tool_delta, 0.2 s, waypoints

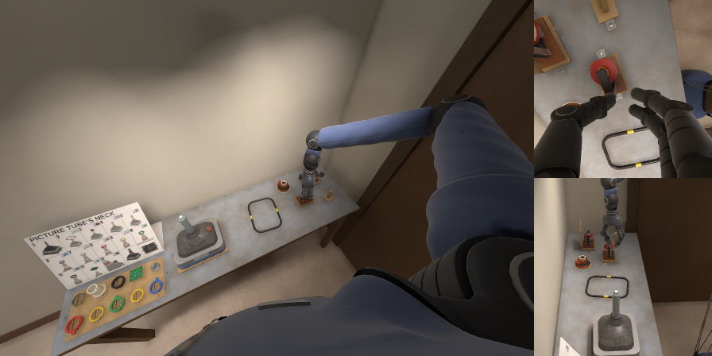R 219 840 627, 2 100 -4, 3 -4 -100, 23, tips 0 -23 177, 15 22 178, -15 21 178. Base. Camera 971, 0 75 66, 100 0 0

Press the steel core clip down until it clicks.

R499499509500500500499t500500500i500500500m500500500 B500500500
